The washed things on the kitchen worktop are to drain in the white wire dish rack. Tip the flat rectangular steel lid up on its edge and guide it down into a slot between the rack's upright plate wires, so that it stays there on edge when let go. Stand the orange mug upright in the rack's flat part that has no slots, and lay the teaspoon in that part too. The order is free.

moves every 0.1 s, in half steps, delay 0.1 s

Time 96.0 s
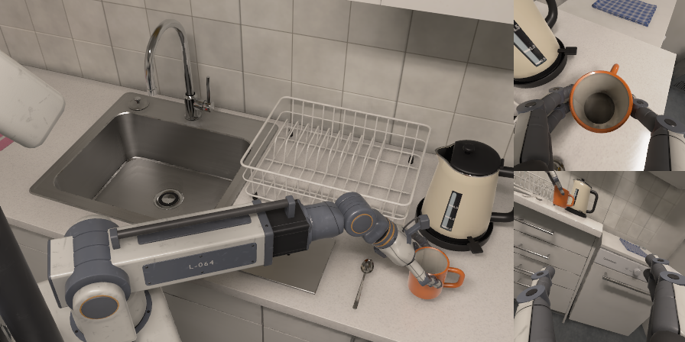C542 R610759300535507593586457471126t500425646i512574647m488574647e570743255 L587730435570571507510500401066t500544645i512461647m488460647e519686425

L467412549500482500500
L463416560500484500500
L459422566500486500500
L459428570500486500500
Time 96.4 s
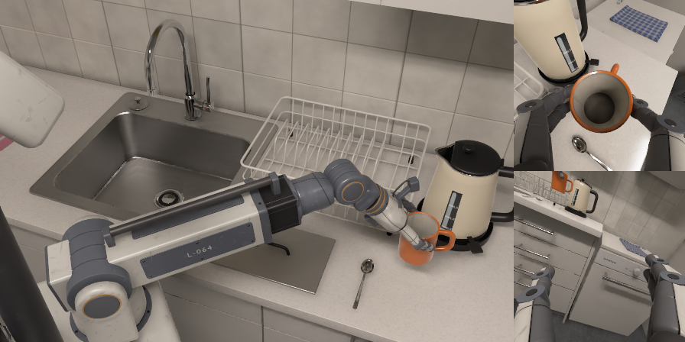C542 R610759300535507593586457471126t500425646i512574647m488574647e570743255 L580713447569571515522500402066t500544645i512461647m488460647e513673430

L459434577502486499500
L463442584502486499500
L465452590500484500500
L467464595500484500500
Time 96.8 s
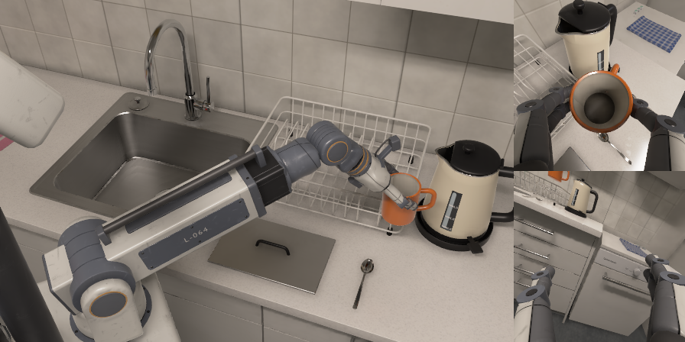C542 R610759300535507593586457471126t500425646i512574647m488574647e570743255 L572702464567571522532500405066t500544645i512461647m488460647e509664440

L469476599500484500500
L472492600500484500500
L474510601502482499500
L476532594502482499500
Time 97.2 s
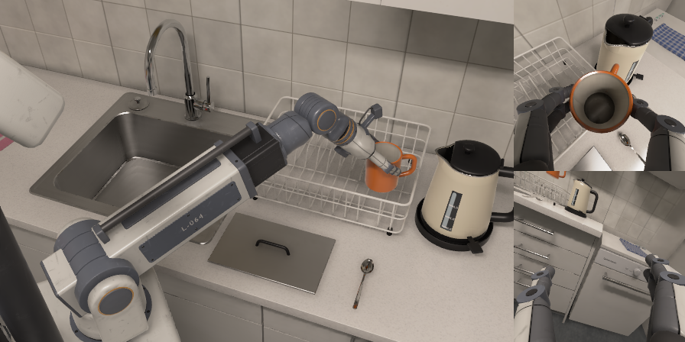C542 R610759300535507593586457471126t500425646i512574647m488574647e570743255 L566700485564571530543500410066t500544645i512461647m488460647e506663453

L475554583500480500500
L477570567500480500500
L479584553502478499500
L484586533502478499500
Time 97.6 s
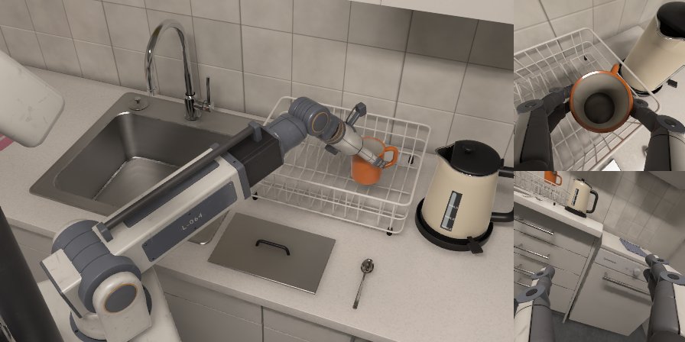C542 R610759300535507593586457471126t500425646i512574647m488574647e569743255 L562715500559571539555500417066t500544645i512461647m488460647e506674461

L491580515500482500500
L496564502500490500500
L497546499500496500500
L497526499
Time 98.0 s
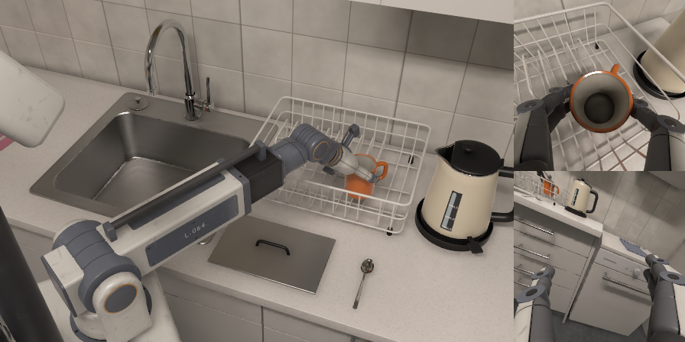C542 R610759300535507593586457471126t500425646i512574647m488574647e570743255 L561730502555571544562500422066t500544645i512461647m488460647e506686460

hold
L497498499
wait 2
L498498501
L497504499
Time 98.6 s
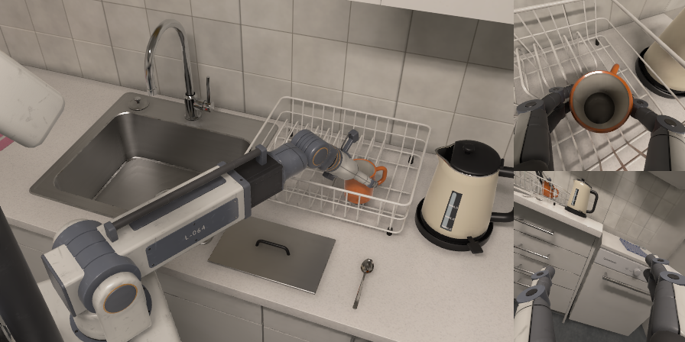C542 R610759300535507593586457471126t500425646i512574647m488574647e569743255 L561731502555571544562500422066t500544645i512461647m488460647e506687460

L497508499
L497508499
L497508499
L497508499
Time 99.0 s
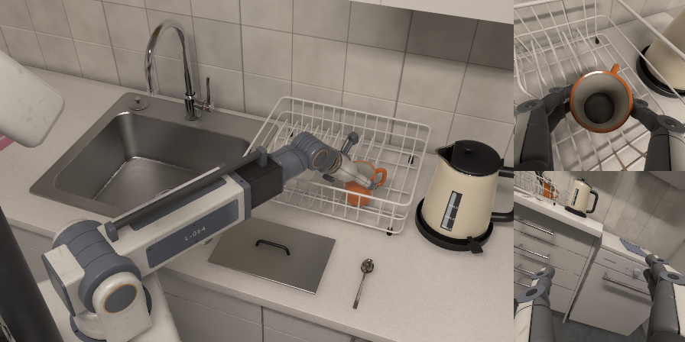C542 R610759300535507593586457471126t500425646i512574647m488574647e570743255 L561733502555571544562500422066t500544645i512461647m488460647e506689460

L497496499
hold
L498496501
hold
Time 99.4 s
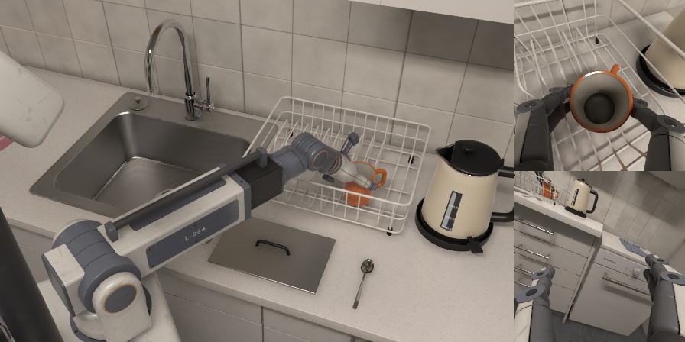C542 R610759300535507593586457471126t500425646i512574647m488574647e569743255 L561733502555571544562500422066t500544645i512461647m488460646e507689460

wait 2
L498498501t500481497i500514498m500514498
Lt500486500i500510500m500511500
Lt500501504i500493503m500497503
L497498499t500520503i500475502m500479503
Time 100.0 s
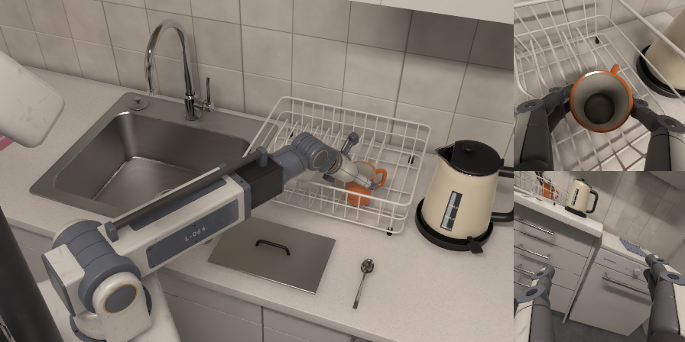C542 R610759300535507593586457471126t500425646i512574647m488574647e570743255 L561733502555571544562500422068t500545646i512460648m488459647e507689460

Lt500528500i500468500m500472501
Lt500527497i500475498m500471497
Lt500515496i500486497
Lt500504499i500493498
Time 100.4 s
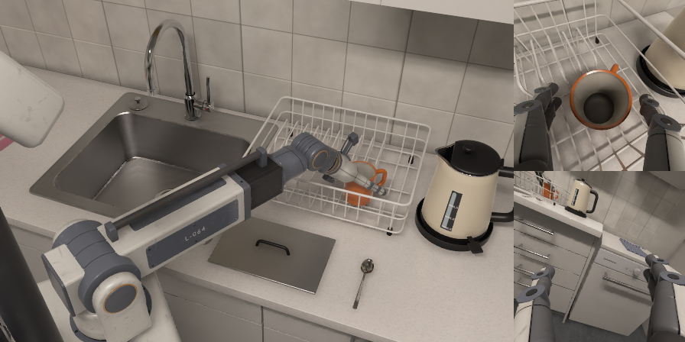C542 R610759300535507593586457471126t500425646i512574647m488574647e570743255 L561733502555571544562500422126t500573646i512430648m488430648e506689460

Lt500502499
hold
L497496499m500499500
L494488496
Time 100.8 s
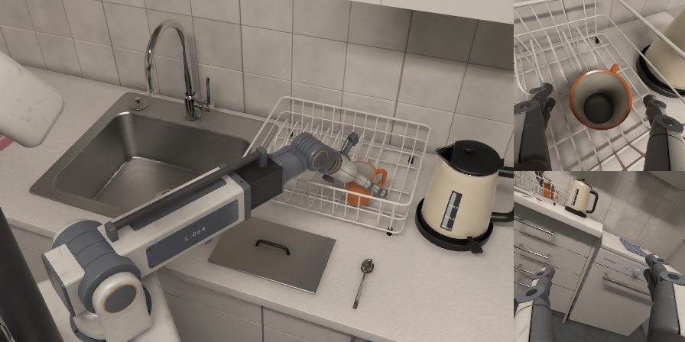C542 R610759300535507593586457471126t500425646i512574647m488574647e570743255 L561733502555571544562500422126t500575646i512426647m488426646e506689460

L488476492
L482460488
L478450484
L477448482
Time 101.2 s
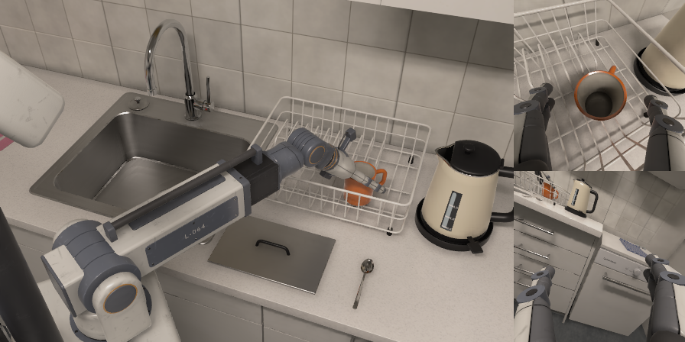C542 R610759300535507593586457471126t500425646i512574647m488574647e570743255 L558726500555571544562500422126t500575645i512426647m488426646e503683458

L478450484
L482462488
L488474492
L494486496
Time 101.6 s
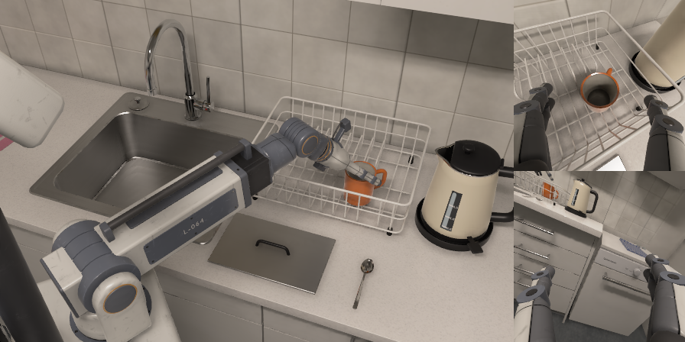C542 R610759300535507593586457471126t500425646i512574647m488574647e570743255 L554718497555571544562500422126t500575645i512426647m488426646e500677455

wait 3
L498498501
L499496498500502500500t500491500i500509500m500509500
L500490496501506502500t500487500i500512500m500512500
L500482489502512504500t500488500i500511500m500512500
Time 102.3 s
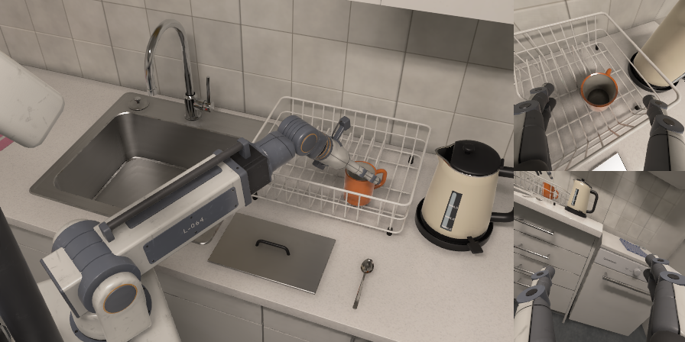C542 R610759300535507593586457471126t500425646i512574647m488574647e570743255 L555717496556571543561501420117t500568646i512433647m488433647e500676455

L502476484505518507500t500491500i500510500m500511500
L503470477508524509500t500494500i500511500m500512500
L504466470509530511500t500494500i500511500m500512500
L504466465510534513500t500495500i500510500m500511500
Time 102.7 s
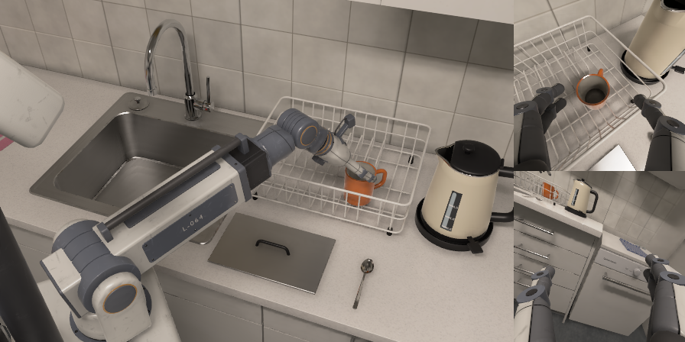C542 R610759300535507593586457471126t500425646i512574647m488574647e570743255 L555712492558573537546508412094t500558646i512446647m488447647e500671454

L504472463508536514500t500494500i500511499m500512497
L504478463510536513500t500493500i500511495m500512492
L502484464510536513500t500492500i500511491m500512487
L502492464510534513500t500491498i500513485m500512487
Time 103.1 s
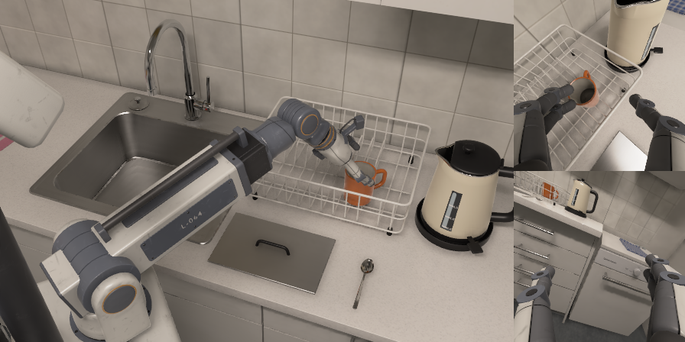C542 R610759300535507593586457471126t500425646i512574647m488574647e570743255 L556707484559576528521518404072t500550646i512460643m488463640e500666452

L499500463510534513500t500491495i500511488m500511491
L499504463510536513500t500491491i500511492m500510495
L498508461510536513500t500491488i500510497m500509498
L498512461510534513500t500488488i500511499m500506499
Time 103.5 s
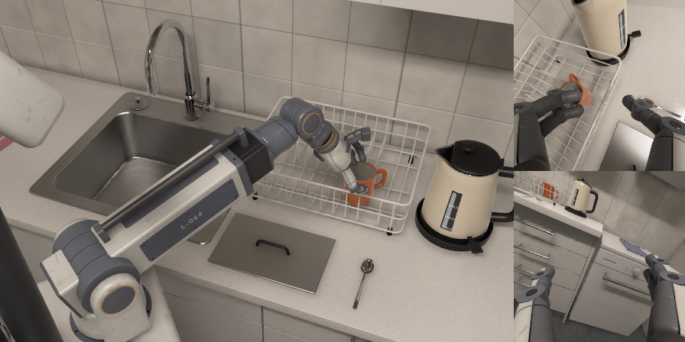C542 R610759300535507593586457471126t500425646i512574647m488574647e570743255 L557708476557580519494527404047t500538638i512473631m488475631e501665450

L498514461511534515500t500490492i500505500m500505500
L497516464511534515500t500492496i500505500m500505500
L497518464510536513500t500494499i500503500
L497520464510536513500t500495500i500503500m500503500
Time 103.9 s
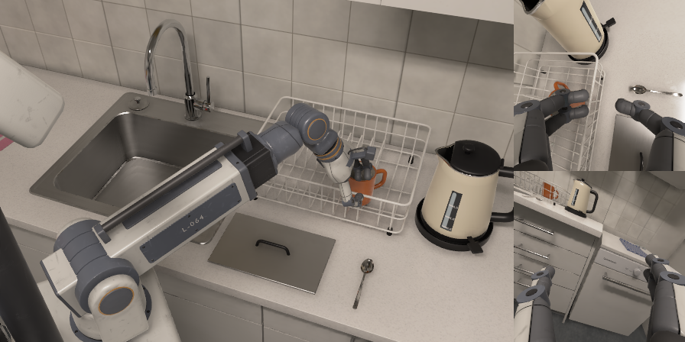C542 R610759300535507593586457471126t500425646i512574647m488574647e570743255 L556713466552585511465533412029t500527630i512481631m488481630e503666447

L497522464510534513500t500492500
L497522464510534513500t500494500
L497522464508536514500t500495500
L497524464508536514500t500500499i500502499m500502499
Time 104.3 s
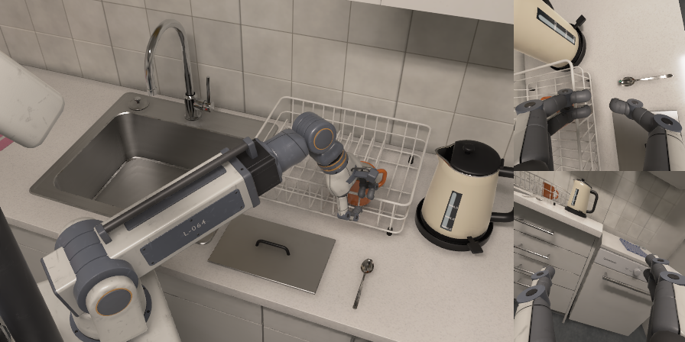C542 R610759300535507593586457471126t500425646i512574647m488574647e569743255 L556717460546589505444534425022t500520630i512482631m488482630e506668445

L498526466510534513500t500497497i500505498m500505498
L498526466511534515500t500499499i500502499m500501499
L499526468511536515500t500499501i500499501m500499501
L497526469510536513500
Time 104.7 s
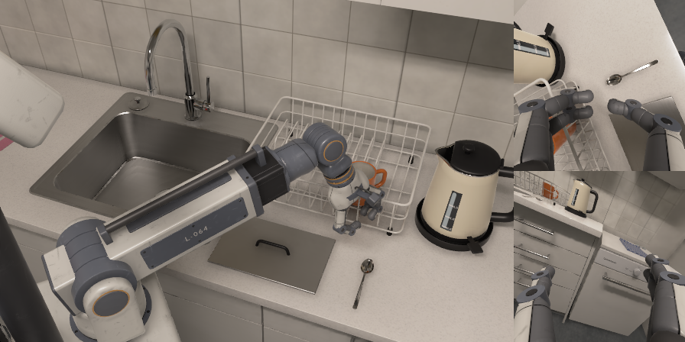C542 R610759300535507593586457471126t500425646i512574647m488574647e569743255 L556723452537593501423532444018t500519628i512484630m488484629e510671441

L497528469510534513500t500500501
L498528470508534514500i500499500
L499528472508536514500
L500528474510536513500
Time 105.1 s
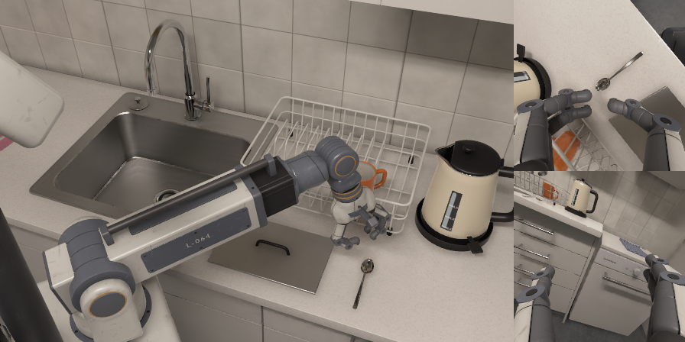C542 R610759300535507593586457471126t500425646i512574647m488574647e569743255 L556730445527596499408526471020t500519630i512482631m488483631e515674437

L498530475510534513500
L499528478510534513500
L500526480510534513500
L499526483511536515500
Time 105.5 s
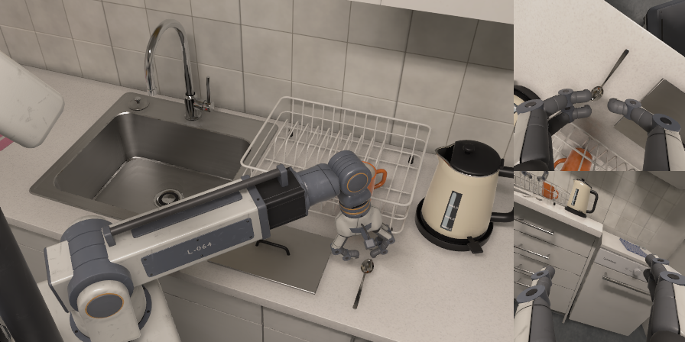C542 R610759300535507593586457471126t500425646i512574647m488574647e569743255 L556736441519598501402519494020t500519630i512482630m488483631e520678433

L499526487509536516500
L500526491508534514500
L499526494510534513500
L499524494510534513500
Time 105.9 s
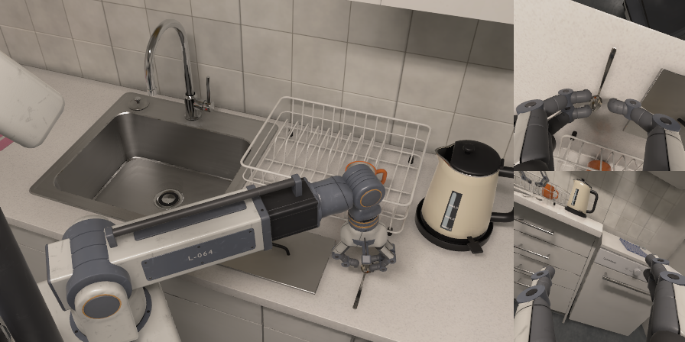C542 R610759300535507593586457471126t500425646i512574647m488574647e569743255 L556743439508600505403507523020t500519630i512482630m488483631e525682430

L498522496510532513500
L499524498507526510500
L498526501504514505500
L498522501501506502500
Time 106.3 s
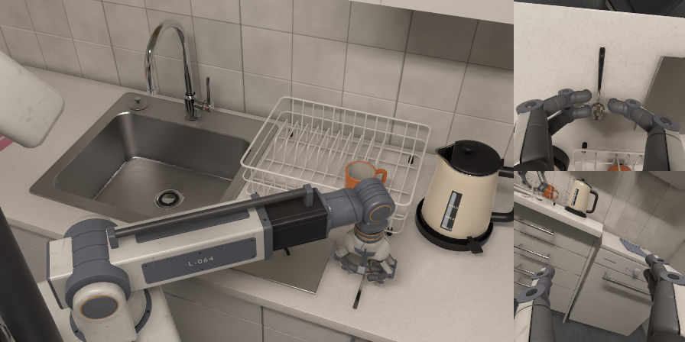C542 R610759300535507593586457471126t500425646i512574647m488574647e569743255 L556748438503600508407500537020t500519630i512482630m488483631e529686428

hold
L498500501500500500500
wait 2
L498500501
L497504499
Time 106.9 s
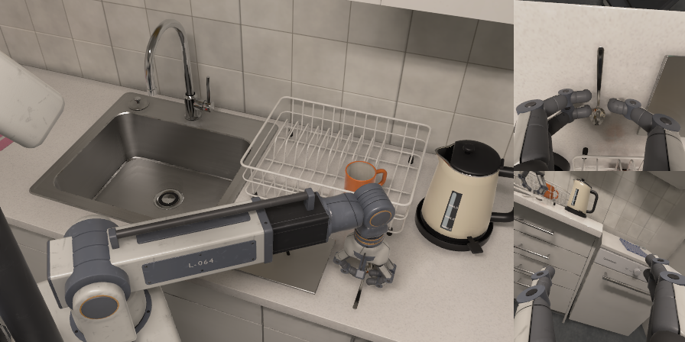C542 R610759300535507593586457471126t500425646i512574647m488574647e570743255 L556749438503600508408500538020t500519630i512482630m488483631e529688428

L497508499
L497510499
L497510499
L497510499
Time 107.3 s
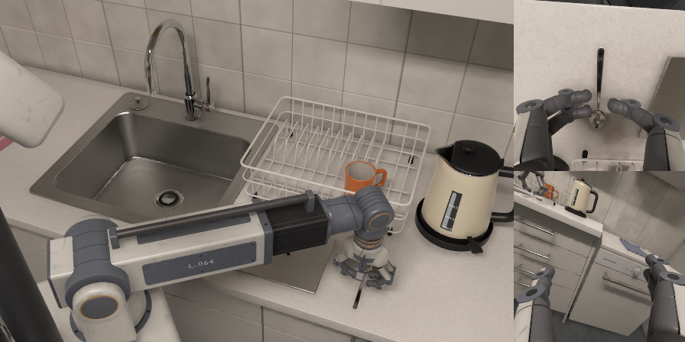C542 R610759300535507593586457471126t500425646i512574647m488574647e570743255 L555752438503600508408499538020t500519630i512482630m488483631e529690427

L497510499
L498510501
L498508501
L498508501
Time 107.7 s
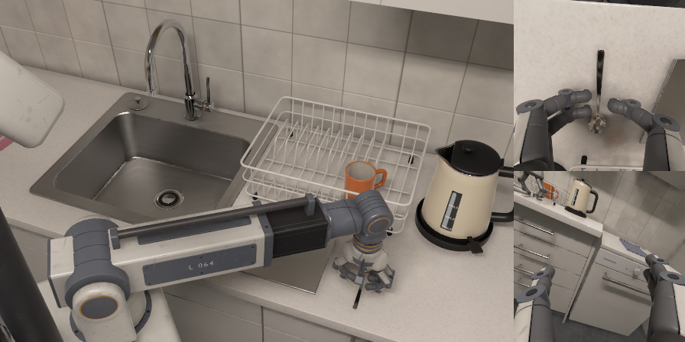C542 R610759300535507593586457471126t500425646i512574647m488574647e569743255 L555754438503600508408500538020t500519630i512482630m488483631e529692427

L496510500
L496510500
L497510499
L500510500
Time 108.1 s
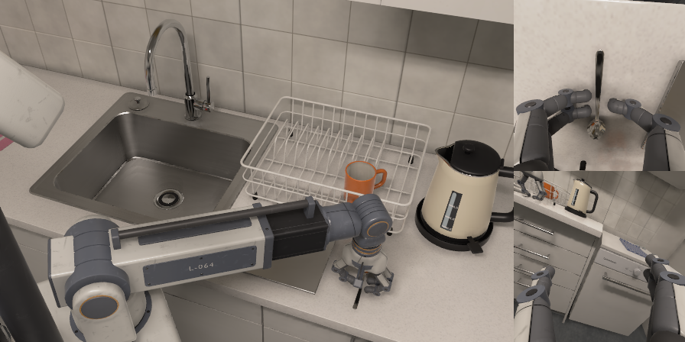C542 R610759300535507593586457471126t500425646i512574647m488574647e569743255 L555756438503600508408499538020t500519630i512482630m488483631e528694427

L498510501
L498496501
Li500499502
hold
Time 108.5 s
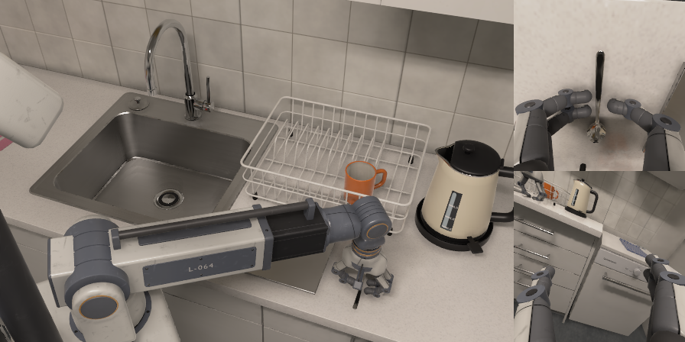C542 R610759300535507593586457471126t500425646i512574647m488574647e570743255 L555757438503600508408500538019t500519629i512482630m488483631e528694427

hold
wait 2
Lt500495500i500505500m500505500
hold
Lt500495500m500505500
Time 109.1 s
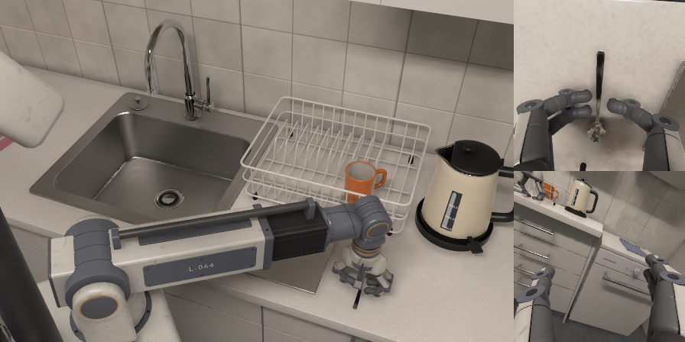C542 R610759300535507593586457471126t500425646i512574647m488574647e570743255 L555757438503600508408500538014t500516629i512485630m488485631e528694427

Lt500497500i500505500m500505500
Lt500497500i500505500m500505500
Lt500497500m500505500
Lt500496500i500505500m500505500
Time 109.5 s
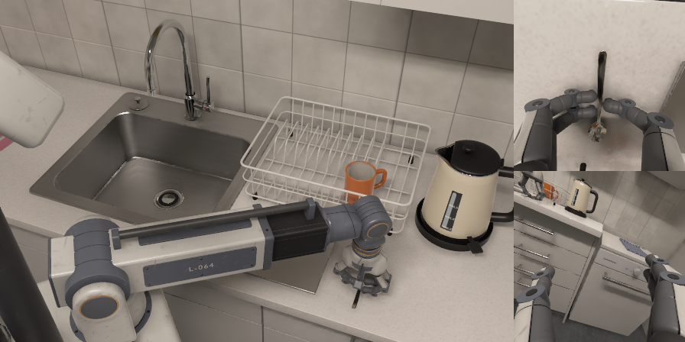C542 R610759300535507593586457471126t500425646i512574647m488574647e570743255 L555757438503600508408500538005t500512630i512490630m488491631e528694427

Lt500501500i500502500m500505500
L498500501t500499499m500501499
Lt500498498i500501499m500501498
L498502501t500497497
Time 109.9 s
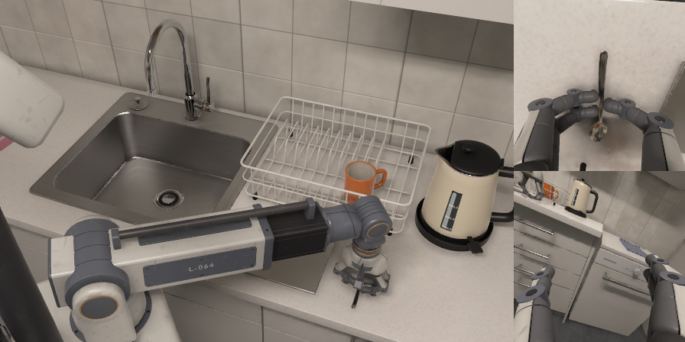C542 R610759300535507593586457471126t500425646i512574647m488574647e569743255 L555757438503600508408500538003t500512629i512491630m488492630e528694427

Lt500496498i500502499m500502499
L498502501
hold
Lm500503499
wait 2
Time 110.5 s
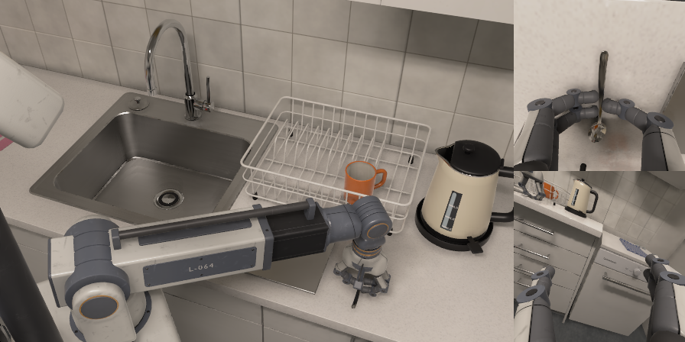C542 R610759300535507593586457471126t500425646i512574647m488574647e570743255 L555757438503600508408500538002t500512629i512491629m488493631e529694427

hold
L498494501
L496490502
L498484501
L498480501
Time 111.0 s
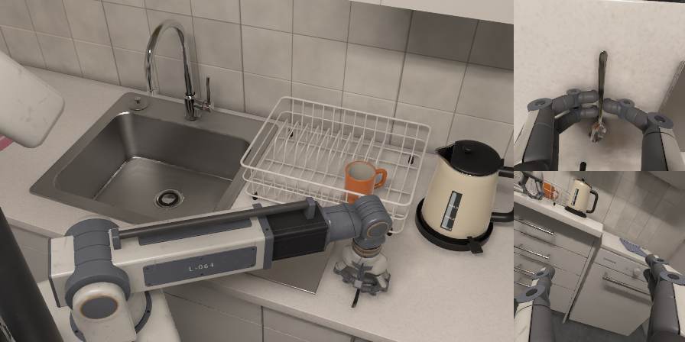C542 R610759300535507593586457471126t500425646i512574647m488574647e569743255 L555756438503600508408500538003t500512629i512491630m488493631e528693427

L498476501
L498474501
L498474501
L498476501
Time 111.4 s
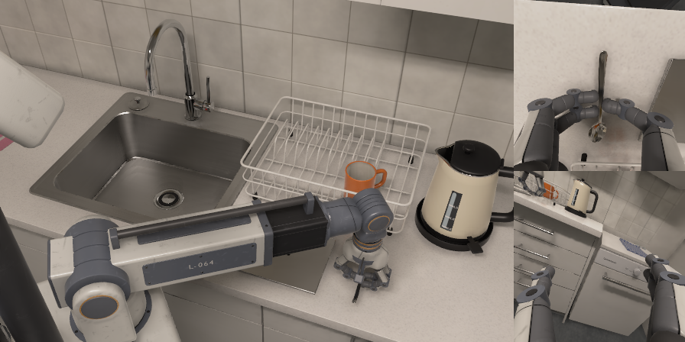C542 R610759300535507593586457471126t500425646i512574647m488574647e570743255 L555750438503600508408500538003t500512629i512491630m488493631e528689427

L498484501
hold
hold
hold
L498490501499496498500
